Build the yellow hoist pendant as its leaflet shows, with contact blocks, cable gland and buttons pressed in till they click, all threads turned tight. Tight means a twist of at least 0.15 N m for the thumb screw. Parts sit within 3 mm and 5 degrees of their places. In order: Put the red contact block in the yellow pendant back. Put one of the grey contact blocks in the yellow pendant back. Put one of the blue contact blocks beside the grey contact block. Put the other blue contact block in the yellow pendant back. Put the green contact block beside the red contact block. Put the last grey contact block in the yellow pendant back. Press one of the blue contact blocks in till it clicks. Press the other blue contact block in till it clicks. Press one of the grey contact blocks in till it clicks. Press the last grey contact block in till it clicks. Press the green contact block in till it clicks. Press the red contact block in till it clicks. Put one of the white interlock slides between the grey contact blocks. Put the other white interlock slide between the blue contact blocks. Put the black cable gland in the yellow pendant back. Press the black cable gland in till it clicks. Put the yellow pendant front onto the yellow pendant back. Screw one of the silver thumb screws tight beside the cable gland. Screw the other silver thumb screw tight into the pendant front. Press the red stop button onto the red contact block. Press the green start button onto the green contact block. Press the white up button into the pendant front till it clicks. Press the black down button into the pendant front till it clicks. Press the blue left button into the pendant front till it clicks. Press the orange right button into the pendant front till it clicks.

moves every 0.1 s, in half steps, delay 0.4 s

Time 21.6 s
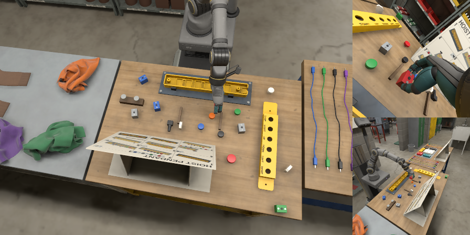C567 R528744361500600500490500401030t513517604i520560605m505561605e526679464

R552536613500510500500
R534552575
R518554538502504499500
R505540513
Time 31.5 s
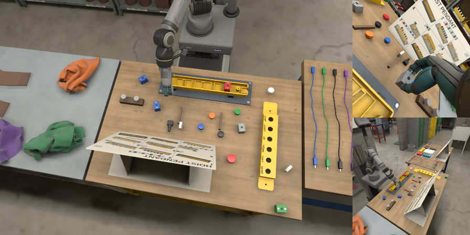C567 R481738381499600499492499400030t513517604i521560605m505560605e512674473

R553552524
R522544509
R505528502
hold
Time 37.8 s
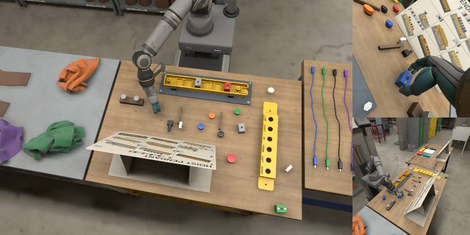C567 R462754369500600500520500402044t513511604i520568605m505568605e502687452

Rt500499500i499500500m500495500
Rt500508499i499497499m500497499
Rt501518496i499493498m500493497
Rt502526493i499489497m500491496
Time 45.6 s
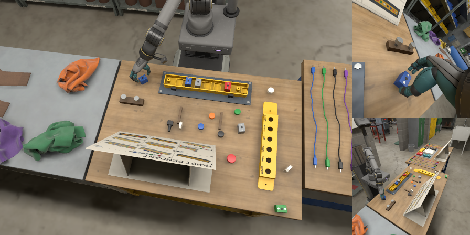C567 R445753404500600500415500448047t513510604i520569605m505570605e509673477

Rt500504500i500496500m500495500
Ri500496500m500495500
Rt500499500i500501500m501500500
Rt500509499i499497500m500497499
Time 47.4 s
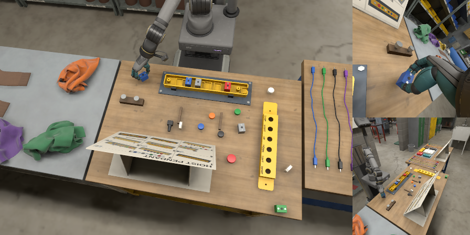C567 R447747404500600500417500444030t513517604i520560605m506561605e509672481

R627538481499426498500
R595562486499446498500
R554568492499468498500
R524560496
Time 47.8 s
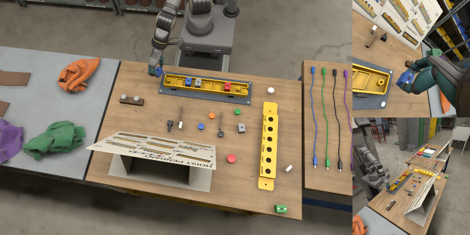C567 R468736400500600500446499416030t513517604i520560605m506561605e509670494

R506540500
hold
hold
hold
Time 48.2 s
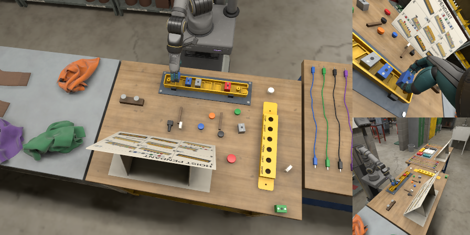C567 R486744398500600499479499402030t513517604i520560605m506561605e508670495

hold
hold
hold
hold
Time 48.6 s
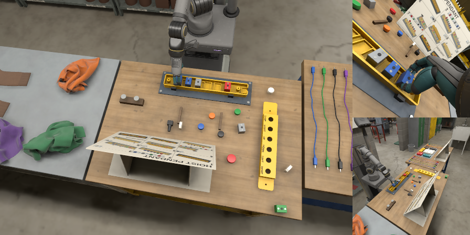C567 R487749398501600499481499402030t513517604i520560605m506561605e509670493

R499502498502502499500t503524493m499488497
R499504496504504499500
R499506496
R497508499
R498510501
R498514501
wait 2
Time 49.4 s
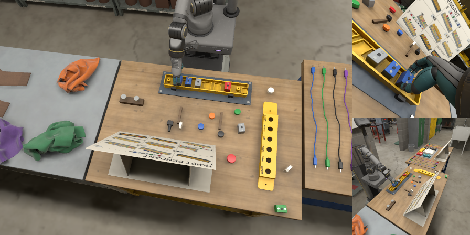C567 R487749397501600501480501402030t514517604i520560605m506560605e509670492

hold
hold
R504504499
R504498499
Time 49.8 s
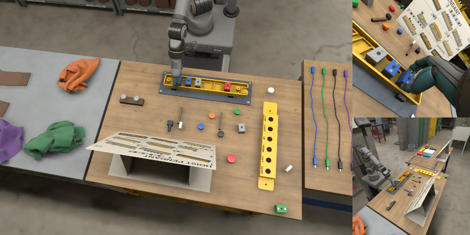C567 R487750397502600500479501402030t513517604i520560605m506560605e509670491

R502492499
R502490499
hold
R500494500
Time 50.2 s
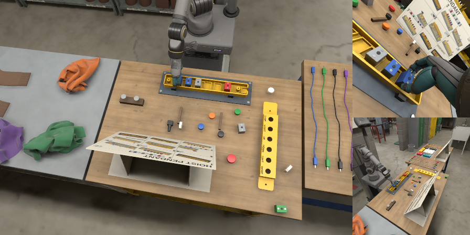C567 R487750397502600500479501402030t513517604i520560605m506560605e509670491

hold
hold
hold
hold
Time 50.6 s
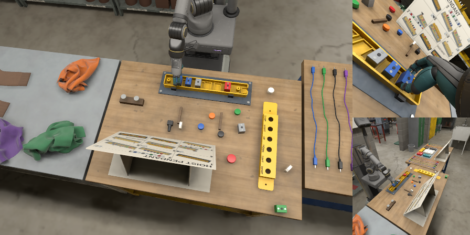C567 R487749397502600501480501402030t514517604i520560605m506560605e509670492

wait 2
R497500499501496504500
R497502499501492508500
R497504499
R500508500
R500512500
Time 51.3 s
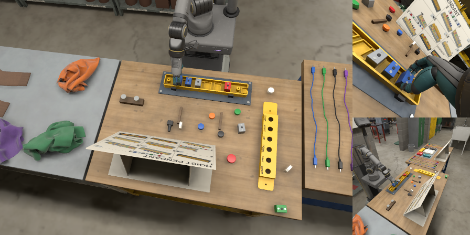C567 R487749398501600501480501402030t514517604i520560605m506560605e509670492

R500514500
hold
R497506499
hold
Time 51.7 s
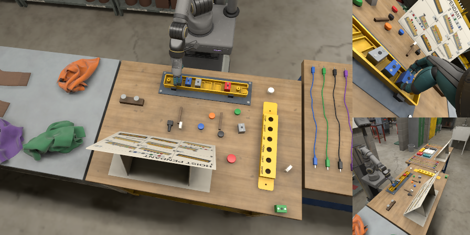C567 R487749397498600501483501401030t514517604i520560605m506560605e509670492

hold
hold
Rt501519495i499491498m499491497
Rt500506499i500497499m500497499
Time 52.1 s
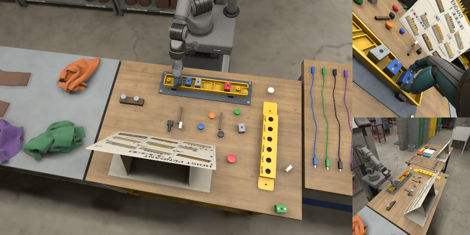C567 R487751397498600501483501401030t514517604i520560605m506560605e509670491

Rt500499500i500501500m500501500
Rt500499500i500501500m500501500
Rt500498500i500502500m500502500
Rt500497500i500503500m500502500
Rt500493500i500507500m500506500
Rt499491500i500509500m500507499
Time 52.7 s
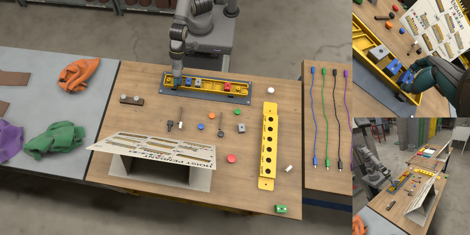C567 R487751397498600501483501401032t514516604i520561605m506562605e509670491

Ri500510500m500507499
Rt499497500i500510500m500506500
R499498498t499501500m500501500
R500472500i500498500
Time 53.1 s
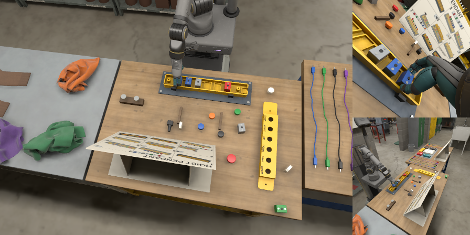C567 R487751398498600501483501401038t514513604i520563605m506564605e509670491

R500446500m500498500
R498450501
R499470498i500498500
R499490498
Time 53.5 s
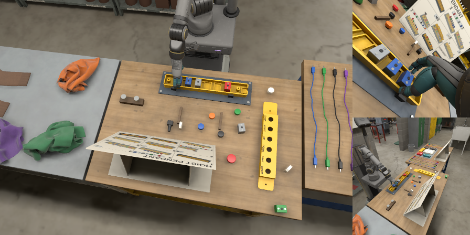C567 R487751397498600501483501401050t513509604i520573605m506570605e509670491

hold
hold
hold
R500498500
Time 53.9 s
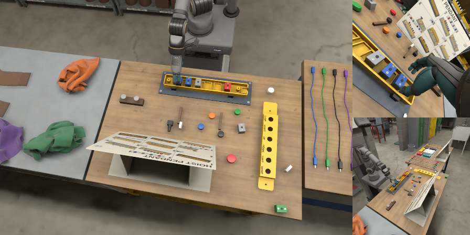C567 R487744398498600501483501401046t513510604i520569605m506569605e508670494

R500488500e498488501
R498476501e500474500
R497460499e499458498
R497448499e500450500
R499434498e499446503
R500432500e499446504
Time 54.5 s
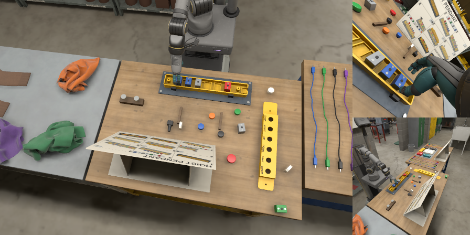C567 R487743398498600501483501401046t513510604i520569605m506569605e508670495

R500438500e499446503
R500446500e500446500
R499448498e499446498
R499448498e499446498
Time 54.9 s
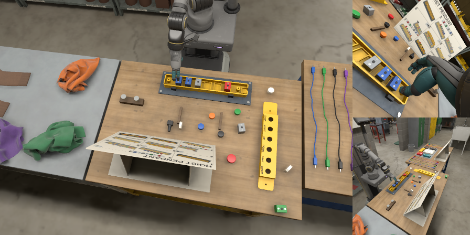C567 R487735398498600501483501401046t513510604i520569605m506569605e508662495

R500446500e500446500
R498446501e500446500
R498448501e500446500
R499448498e499446498
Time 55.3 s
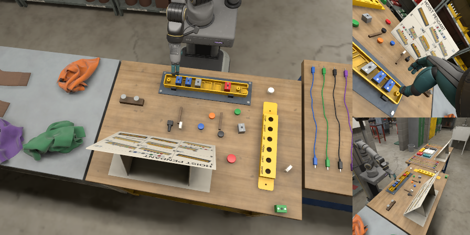C567 R487725398498600501483501401046t513510604i520569605m506569605e508653495

R499448498e499446498
R499446498e499446498
R498448501e501446497
R498456501e502446495
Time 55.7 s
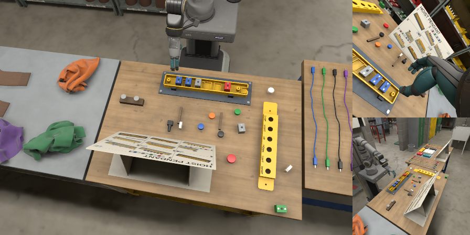C567 R487716398498600501483501401046t513510604i520569605m506569605e508644495

R498468501e502456495
Re501474496
hold
R499498498
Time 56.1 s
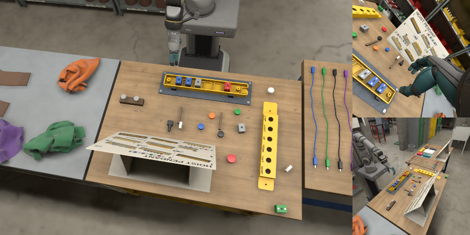C567 R487707397498600501483501401046t513510604i520569605m506569605e508634495

hold
hold
hold
B506504500
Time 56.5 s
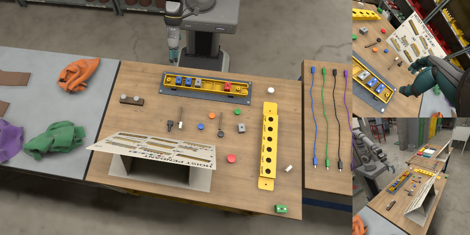C567 R487703398498600501483501401046t513510604i520569605m506569605e508629494

B515510500
B525517500
B533523500
B541529500
B547533499
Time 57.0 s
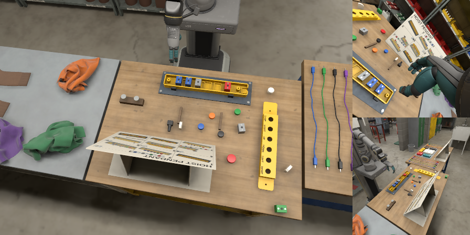C567 R487702397498600501483500401046t513510604i520569605m506569605e509629494

B552536499
B555538500
B555538500
B554537500
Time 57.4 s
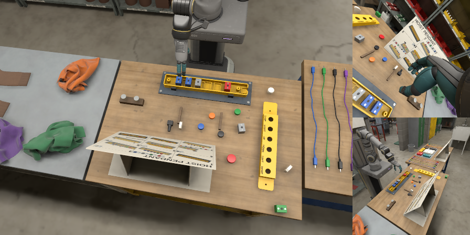C567 R495703380498600501483500401046t513510604i520569605m506569605e516629479

B550535499
B545531499
B538526500
B530521500
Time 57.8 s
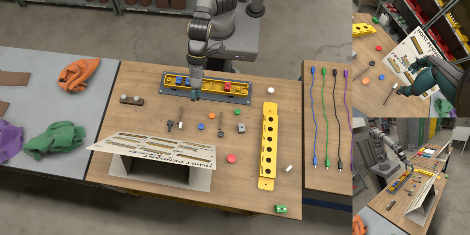C567 R507703354498600501483501401046t513510604i520569605m506569605e527629454

B521515500
B511507500
hold
hold
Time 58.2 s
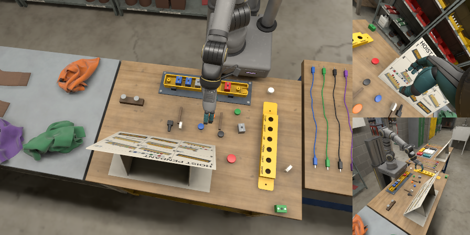C567 R517703334498600501483501402046t513510604i520569605m506569605e537629433

hold
hold
hold
hold
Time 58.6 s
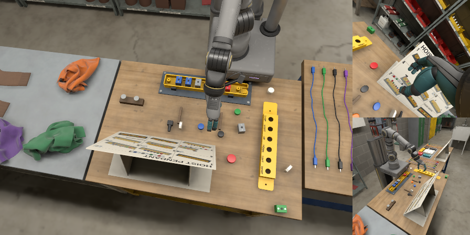C567 R518703330498600501483501402046t513510604i520569605m506569605e540629426

R519500476499498498500
R542500451
R570500422497496497500
R585504404496496495500
R593518397495494493500
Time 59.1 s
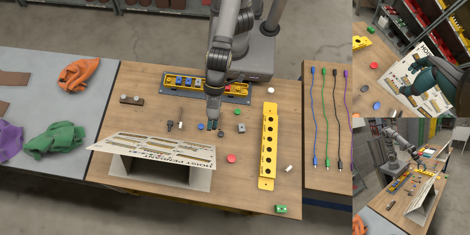C567 R519703330498600501483501402046t513510604i520569605m506569605e540629426

R593538397495494493500
R587566404494494494500
R578590413494494494500
R570608422
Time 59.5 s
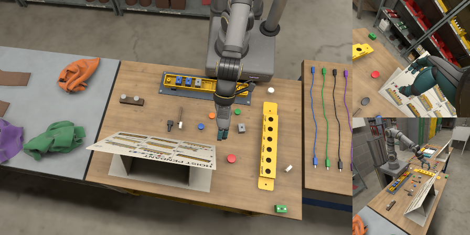C567 R528703319499600500485500401046t513510604i520568605m506569605e545629417

R566616428496496495500
R564618429496496495500
R565614426495496493500
R572602420494496494500
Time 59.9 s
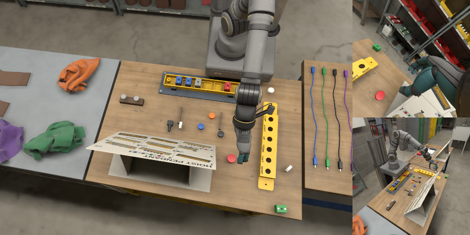C567 R543712302503600498488498401046t513510604i520568605m506569605e552634401

R579584411494496494500
R588556401494496494500
R593534395494494494500
R590526401495494493500
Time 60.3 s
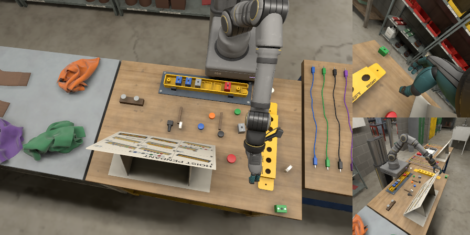C567 R555731290505600497490497400046t513510604i520568605m506568605e557645385

R579530411495494493500
R555540440
R531546468
R512534487
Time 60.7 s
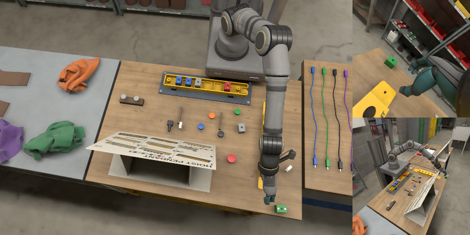C567 R569743274509599494493495400046t513510604i520568605m506569605e563662372

hold
hold
hold
hold
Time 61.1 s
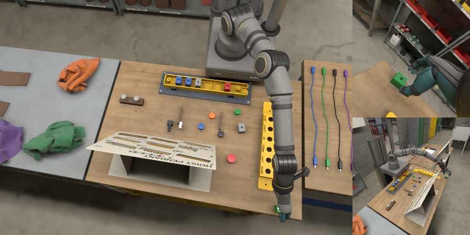C567 R580749262512599494495494400046t513510604i520568605m506569605e565681366

hold
hold
hold
hold
hold
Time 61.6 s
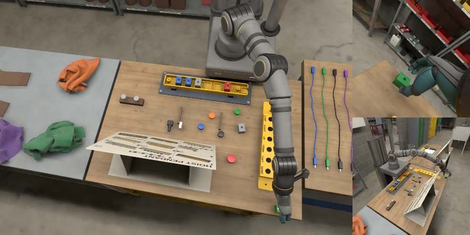C567 R581751261512599493495493400046t513510604i520568605m506569605e565683365

hold
R498498501
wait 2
R500508500t500505500i500495500m500496500
R502516499
R502522499498502501500t500505500i500495500m500496500
R502520499t500504500i500495500m500496500
R500514500t500504500m500496500
R500506500500500500500i500496500m500496500
Rt500504500i500496500m500496500
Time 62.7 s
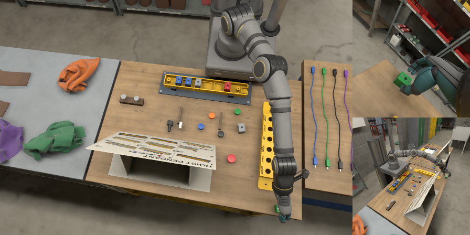C567 R581753261512599493495493400039t513514604i520564605m506565605e565684365

Ri500496500m500496500
Rt500504500i500496500m500496500
Rt500504500i500496500m500496500
Rt500504500i500498500m500496500
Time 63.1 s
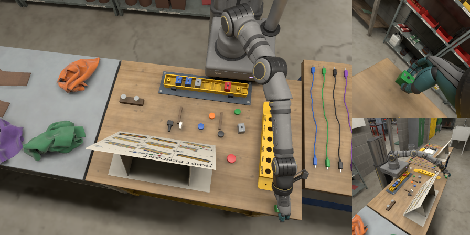C567 R582755261512599492494493400030t513518604i520560605m506561605e566686365

Rt500501500i500501500m500501500
Rt501509498i499496499m500497499
Rt501518495i498492498m499493497
Rt502524492i498488497m499489496
Rt502522492
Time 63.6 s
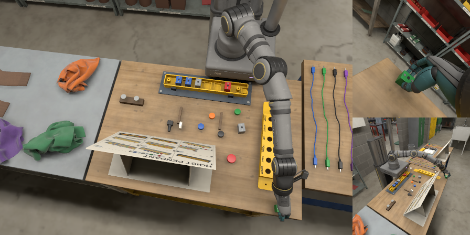C567 R582755261511599492494493400024t513520605i520557605m506557605e566687365

Rt502523492i499487496m500488496
hold
R493482505500504500500t502522492
R487454511500510500500
R473434531503526501500
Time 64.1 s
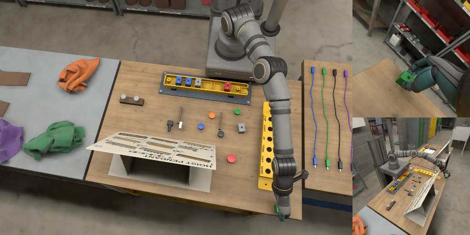C567 R582755261512599492495493400021t513523604i519556605m505556605e566687365

R450432556506550504500
R430444578506570506500
R418458586506582506500
R423442578506574504500e574470561
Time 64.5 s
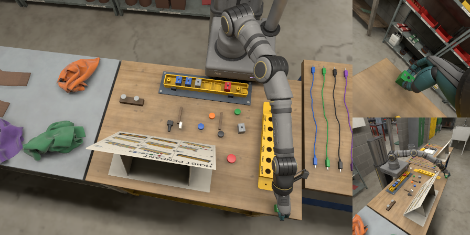C567 R581753262511599492493493401020t513523604i520555605m506556605e566684366

R443404556504556505500e548466551
R462364537503538503500
R475346526503526503500
R475346526503524503500
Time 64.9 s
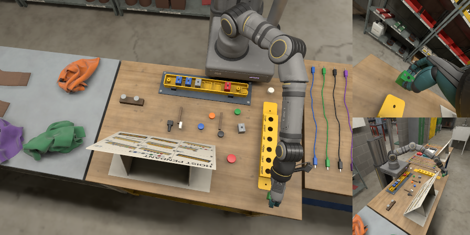C567 R571744273506599492460496408020t513523604i520555605m506556605e577671375

R470358530505528502500
R455390546507544502500
R438434564507562502500
R424472580509576501500
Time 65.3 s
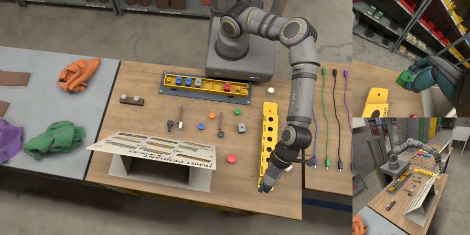C567 R563725280503600493437496422020t513523604i520555605m506556605e583663383

R418492586511582500500
R430498571508568499500
R456498543506542500500
R481498519
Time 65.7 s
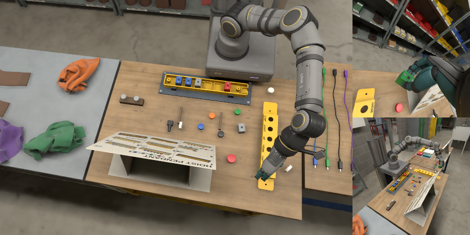C567 R557706287501600495421498438020t513523604i520555605m506556605e582658386

hold
R496500501501502502500
hold
hold
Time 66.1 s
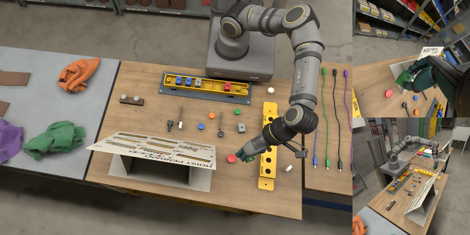C567 R546705299501600499404500473020t513523604i520555605m506556605e583658387

hold
B493500500
B482500500
B468499501
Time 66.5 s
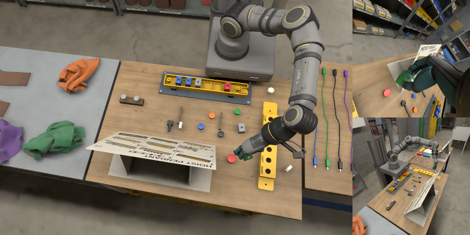C567 R545705300500600500403500476020t513523604i520555605m506556605e583658387

B457499501
B447499501
B440499501
B437499501
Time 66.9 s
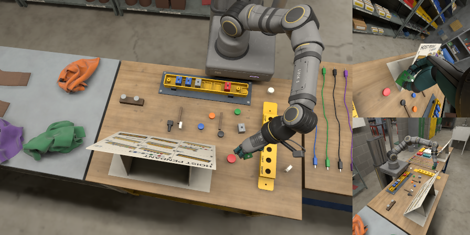C567 R545705303500600500403500476020t513523604i520555605m506556605e584658390

B436499501
B438499501
R498498501 B444499501
B452499501
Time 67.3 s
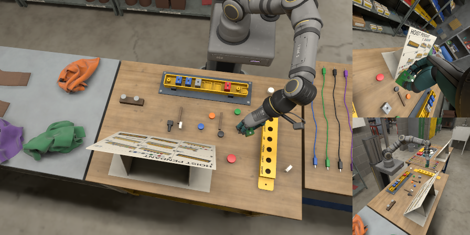C567 R549705324500600500403500476020t513523604i520555605m506556605e587658411

B462499501
B474499501
B488500501
hold
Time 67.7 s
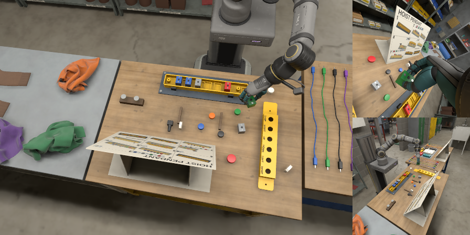C567 R553704351500600499403499475020t513523604i520555605m506556605e591658437

Rt503523492m499488495
hold
hold
hold
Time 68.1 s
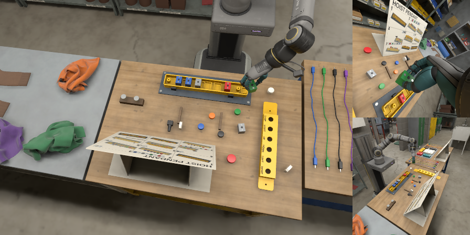C567 R555704363500600499403499475020t513523604i520555605m506556605e593658449

hold
R498500501
R498508501e500510500
R498522501e500522500
